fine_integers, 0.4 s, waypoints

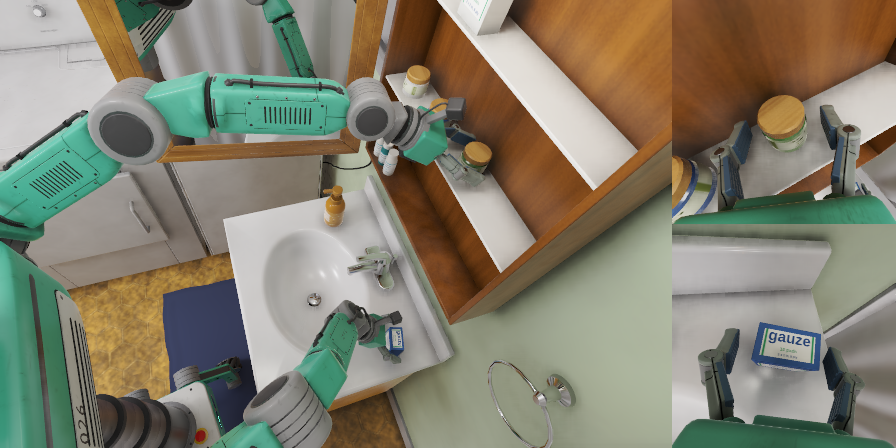R 711 -122 58, 63 -33 -71, -46 -89 0, 92. L 822 22 590, 80 -44 -41, -48 -88 0, 78. Base. Camera 378 -240 1058, 30 44 -85, 89 -45 8
71145,-12154,5825,26652,-6519,11034,9201,82206,2221,59024,23544,-6016,15264,7802,0,0,0

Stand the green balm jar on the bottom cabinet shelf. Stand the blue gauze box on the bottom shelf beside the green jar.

71147,-12236,5865,26649,-6518,11051,5201,82263,2244,59023,23544,-6021,15272,3801,1,50,2
